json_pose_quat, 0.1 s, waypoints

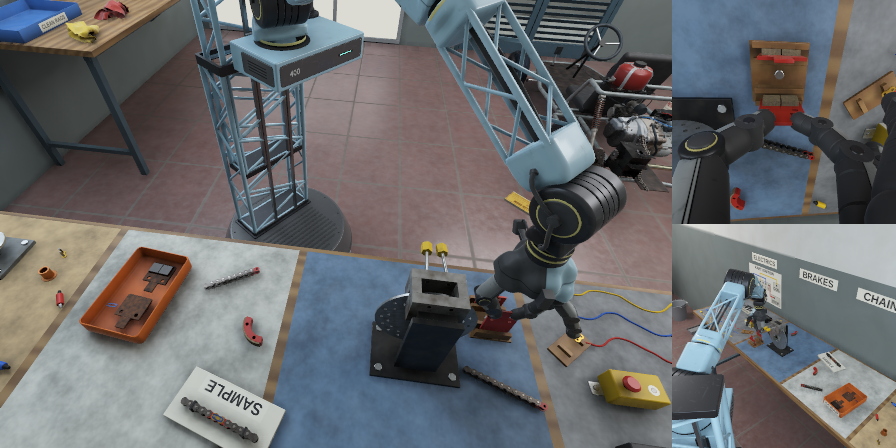R 924 -201 100, 7 5 -100, 81 58 9, 14, tips 0 -21 175, 30 105 171, 0 16 178, -30 105 171. Camera 891 -667 676, -45 51 -74, 72 69 3
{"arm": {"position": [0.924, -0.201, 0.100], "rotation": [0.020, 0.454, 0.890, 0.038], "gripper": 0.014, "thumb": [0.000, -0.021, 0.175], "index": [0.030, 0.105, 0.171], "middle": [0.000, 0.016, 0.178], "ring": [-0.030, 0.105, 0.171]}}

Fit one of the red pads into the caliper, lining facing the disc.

{"arm": {"position": [0.921, -0.205, 0.155], "rotation": [0.018, 0.460, 0.887, 0.038], "gripper": 0.001, "thumb": [0.000, -0.006, 0.170], "index": [0.030, 0.097, 0.175], "middle": [0.000, -0.005, 0.168], "ring": [-0.030, 0.097, 0.175]}}
